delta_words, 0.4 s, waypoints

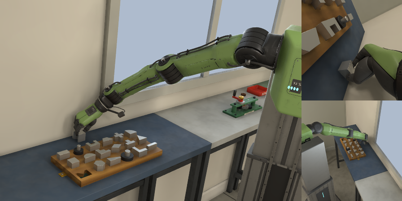R -211 753 1448, -32 89 32, -71 0 -71, 6, tips 15 31 124, 16 62 125, 7 44 67, -10 40 59. Camera 786, 4 37 93, 99 -12 0

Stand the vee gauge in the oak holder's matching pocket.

R left 4 up 44 tipnear 3 ccw 2 tipright 6 close 6t502517494i502483494m500501497r500501498
